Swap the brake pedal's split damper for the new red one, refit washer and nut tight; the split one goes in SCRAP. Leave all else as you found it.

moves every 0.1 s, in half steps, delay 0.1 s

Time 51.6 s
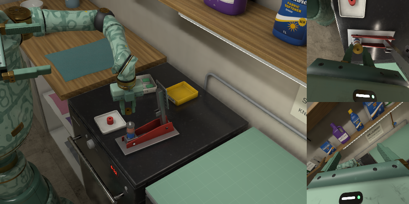C539 R443592408591508541535538414110e373637337 L478703485500600499595500532028e451642553

L481516594501536503500
L495530590501538503500
L514538584500538500500
L533544579500536500500
L545550572500536500500
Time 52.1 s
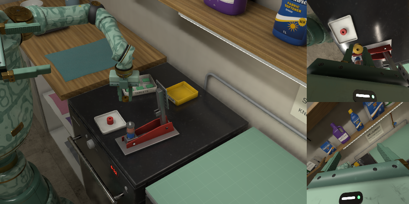C539 R443592409591508541535537414110e373637337 L475709510500600499600500498028e439644572

L552556564500538500500
L551560552500538500500
L545564540501536498500e508520484
L530570525501534498500
L518568514501532498500
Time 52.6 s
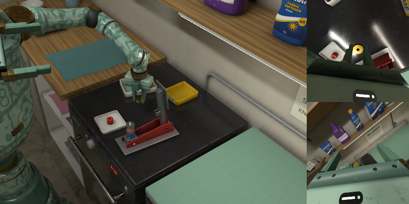C539 R443592409591508540535537414110e373637337 L488725526499600499593501464028e437650572

L506552506501522498500
L500532500498514499500
L498516499
hold
hold
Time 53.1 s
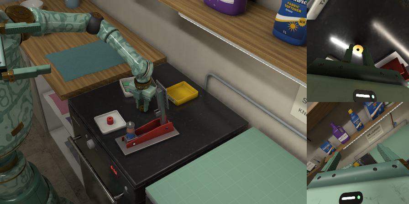C539 R443592409591508540535537414110e373637337 L491737528500600499585500448028e438655569

hold
hold
L500510496
L499522493
L498522495
L498516499
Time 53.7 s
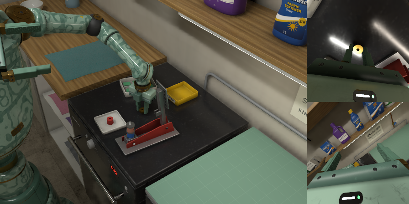C539 R443592409591508540535537414110e373637337 L491740527499600499585500448028e438656568

hold
L499504502
hold
hold
L499504502502500501520
hold
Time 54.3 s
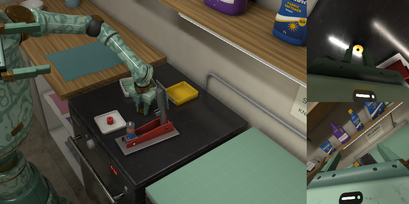C539 R443592409591508540535537414110e373637337 L491741527500600499585500448028e438657567

L500504500500500500500
hold
hold
hold
hold
L499480502
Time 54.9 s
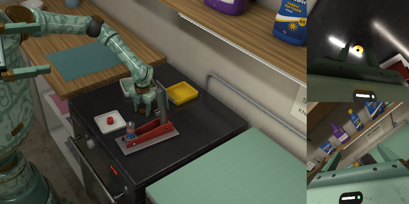C539 R443592409591508540535537414110e373637337 L491742527500600500585500448048e438657567

L499464502
L500462500501504498500
L500466500504508497500
L502458501507516495500
L502444501511524492500
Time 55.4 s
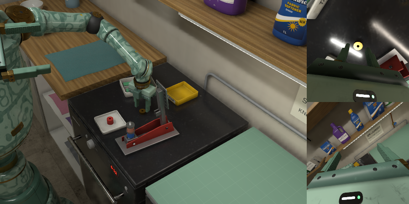C539 R443592409591508540535537414110e373637337 L491734527501600501584500445048e438654569

L493442492515528490500
L485444481516530488500
L477450467514532487500
L471458457512532486500
L468464449511532483500
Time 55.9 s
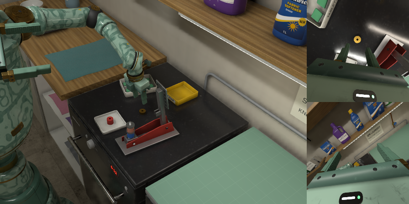C539 R443592409591508540535537414110e373637337 L488719523513598512566500425048e437649572

L469466443511530483500
L474468438508530484500
L480470435508532484500
L485474431507532483500e527500462
L491478427508532481500
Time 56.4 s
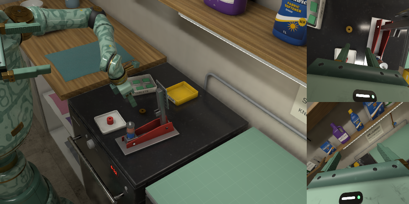C539 R443592409591508540535537414110e373637337 L480710507533593514541500409048e441649568

L500484423506532480500
L506490421503532481500
L509496423502530483500
L512498431501526485500
L509498448499520488500
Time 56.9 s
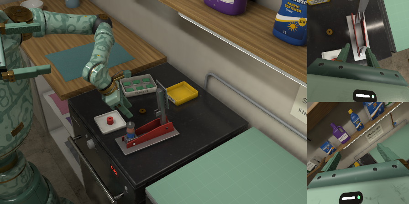C539 R443592409591508540535537414110e373637337 L481707486552585506512500401048e448651554

L505498469499512493500
L503500486500506496500
L500500496499502497500
hold
hold
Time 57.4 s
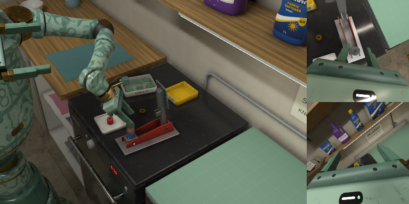C539 R443592409591508540535537414110e373637337 L482707478558581501502500400048e450653549

hold
L499512502
L498526504
L498532504
L498534504
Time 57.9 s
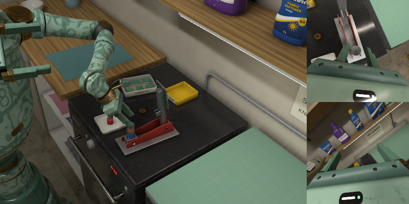C539 R443592409591508540535537414110e373637337 L482710479558582501502500400048e449655550

L499528502
L499516502
L497508501
hold
hold
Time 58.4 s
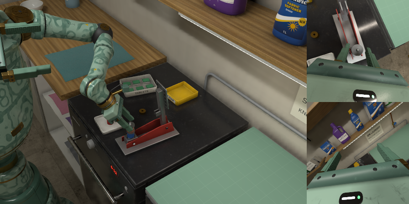C539 R443592409591508540535537414110e373637337 L482716479558581501502500400048e448658550

L500498500500500500460
L500500500500500500460
L500500500500500500467
hold
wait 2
L500480500
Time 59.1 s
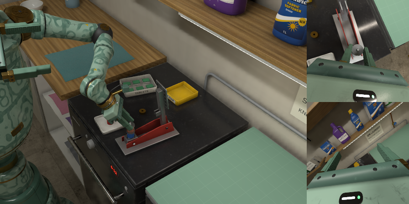C539 R443592409591508540535537414110e373637337 L482716479558581501502500400033e448658549

L500462500
L499452502500498500500
L501450503
L502460513500494500500
L505472530500490500500
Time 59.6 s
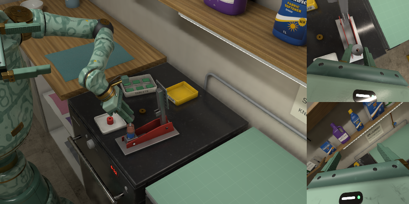C539 R443592409591508540535537414110e373637337 L482705480558581501503500400033e449654550

L506486557500486500500
L508498583500482500500
L507514597500482500500
L507528601502480501500
L507542597502480501500
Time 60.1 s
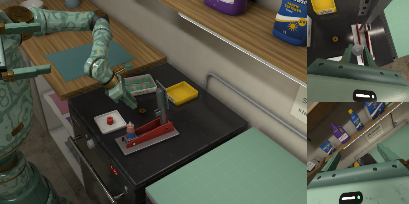C539 R443592409591508541535537414110e373637337 L484705499557582510518499402033e444650563

L507554592500480500500
L506566582500478500500
L503574572500478500500
L502578551501480498500
L500576530501484498500e503524486
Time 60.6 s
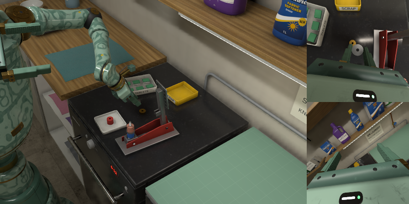C539 R443592409591508540535537414110e373637337 L486722522554582521537500407033e434652574

L498558512500488500500
L498534504500492500500
L498518499
hold
hold
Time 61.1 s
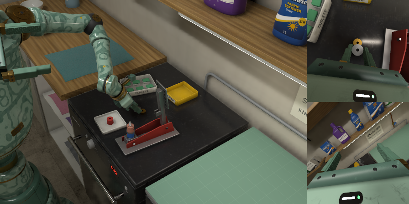C539 R443592409591508540535537414110e373637337 L486734524552582526545500411033e435657571

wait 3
L511502508
L523506517
L526512516
L520516513
L510516507
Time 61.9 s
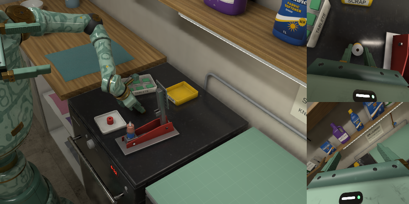C539 R443592409591508540535537414110e373637337 L490736527552582526545500411033e435657571

L502512501
L500508500
hold
hold
hold
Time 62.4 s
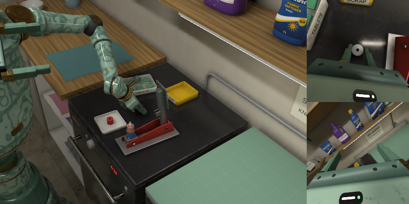C539 R443592409591508540535537414110e373637337 L492738528552581526545500411033e435658570

L499502502500500500515
hold
hold
hold
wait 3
L500480500
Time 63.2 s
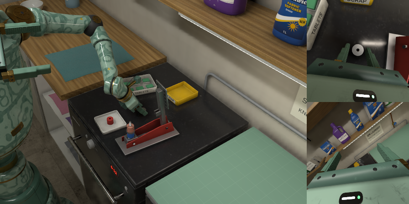C539 R443592409591508540535537414110e373637337 L492739528552581526545500411048e435658570

L500460500
L499440497500506500500
L498430495501512498500
L498426478502516496500
L494432456502518496500
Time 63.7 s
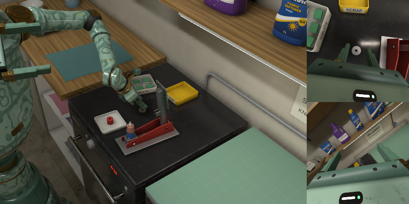C539 R443592409591508540535537414110e373637337 L491727527554581524541500409048e434653574

L490442434503520495500
L485448417501520494500
L483456409500520496500e533502459
L482462406500520496500e537502452
L481472404501520494500
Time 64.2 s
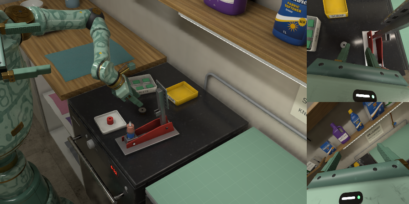C539 R443592409591508540535537414110e373637337 L488711509561578514523500403048e438651570

L479482403501520494500
L481490408500518496500
L483496421500516496500
L487500443499512497500
L491502466499506497500
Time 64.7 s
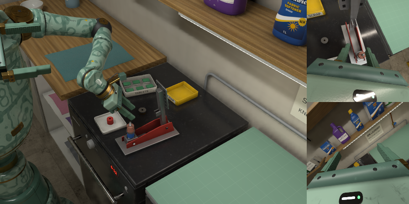C539 R443592409591508540535537414110e373637337 L483707484566575504506500400048e447655553

L497500485
L498500495500502500500
hold
L499498502
hold
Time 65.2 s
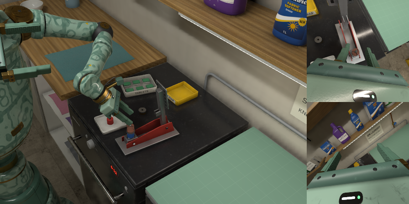C539 R443592409591508540535537414110e373637337 L482707479567574501502500400048e448656550

hold
hold
L499516502
L499534502
L499546502
L497548501
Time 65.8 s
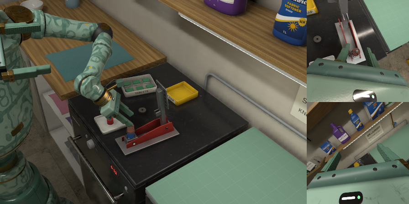C539 R443592409591508540535537414110e373637337 L482710479567574502502500400048e448658550

L497538501
L497524501
L497512501
hold
hold
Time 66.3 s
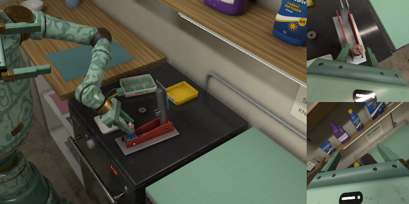C539 R443592409591508540535537414110e373637337 L482719479567574502502500400048e447662549

L500498500500500500460
L500498500500500500460
L500500500500500500467
hold
hold
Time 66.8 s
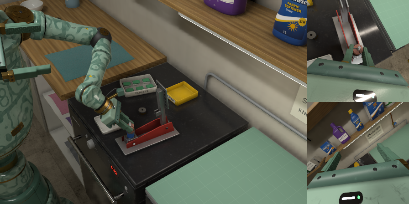C539 R443592409591508540535537414110e373637337 L482719479567574502502500400027e447662549

hold
L500480500
L500462500
L500452500e509474505
L499448502
L499446502500498500500
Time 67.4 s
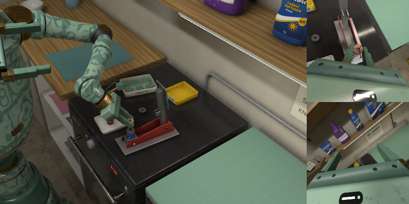C539 R443592409591508540535537414110e373637337 L482711479567574501502500400027e448659550

L501450503500496500500
L504458514500492500500
L505472532500488500500
L513484561500484500500
L517496586500482500500
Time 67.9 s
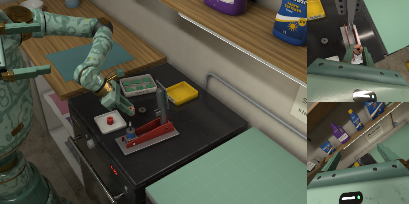C539 R443592409591508541535538414110e373637337 L483700484567574506509499400027e448653552

L521504602500480500500
L526510604502478501500
L530514605503478499500
L534518602501478498500
L539520600500476500500
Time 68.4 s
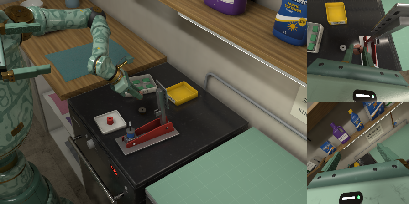C539 R443592409591508541535537414110e373637337 L490703512564574519528500404027e439649569

L546520597500476500500
L553520592500478500500
L560520587500478500500e494492508
L568520581500476500500e505496496
L572518577501478498500e511504488
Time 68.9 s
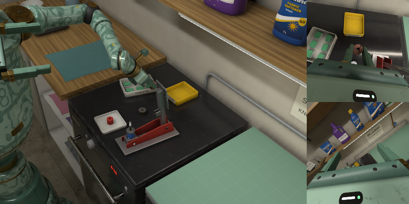C539 R443592409591508540535537414110e373637337 L505709537558575532549500413027e433647577

L575520572501478498500e518508478
L578520567501478498500
L577528559503478499500
L572538552503476499500
L555552541501476498500
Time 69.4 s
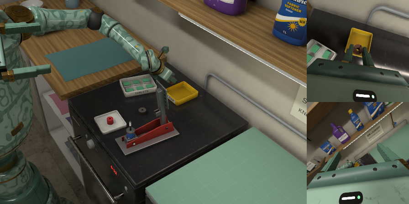C539 R443592409591508540535537414110e373637337 L526716556549575545567500426027e439650569

L534560525499480497500
L515550510501488498500
L503534499500492500500
hold
L499504497
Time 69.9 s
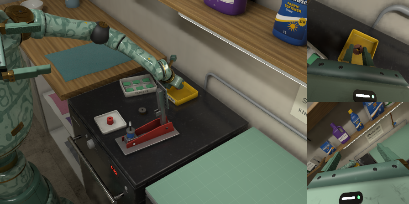C539 R443592409591508540535537414110e373637337 L532729562543575551577500436027e446658554

hold
hold
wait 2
L498514499
L498530499
L498538499
